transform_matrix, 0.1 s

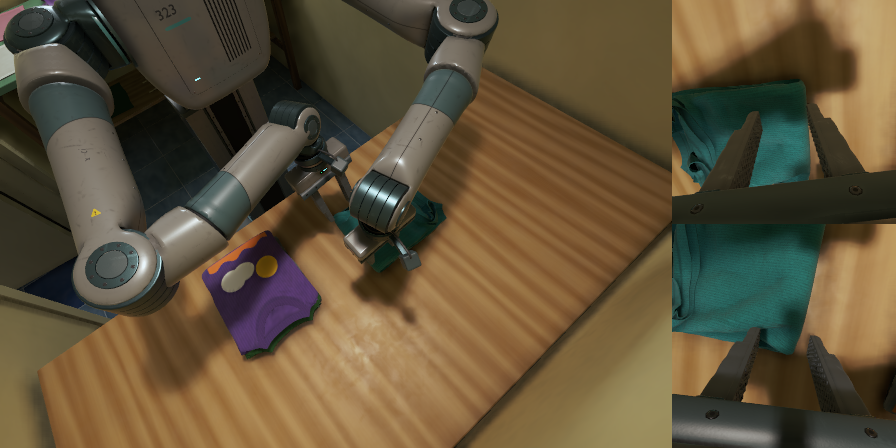R 456 18 886, 18 10 -98, -2 -99 -11, 53. L 599 13 887, -11 12 -99, -4 -99 -11, 50. Base. Camera 804 -192 1540, -43 23 -87, 64 76 -11
right matrix: 0.984 -0.021 0.177 0.456 -0.040 -0.994 0.104 0.018 0.174 -0.109 -0.979 0.886; gripper: 0.053
left matrix: 0.994 -0.038 -0.106 0.599 -0.026 -0.993 0.117 0.013 -0.109 -0.113 -0.988 0.887; gripper: 0.050
base: 0.000 0.000 0.000

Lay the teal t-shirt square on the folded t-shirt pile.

right matrix: 0.984 -0.021 0.178 0.456 -0.042 -0.993 0.113 0.013 0.174 -0.119 -0.978 0.857
left matrix: 0.994 -0.045 -0.098 0.598 -0.032 -0.991 0.132 0.007 -0.103 -0.128 -0.986 0.858
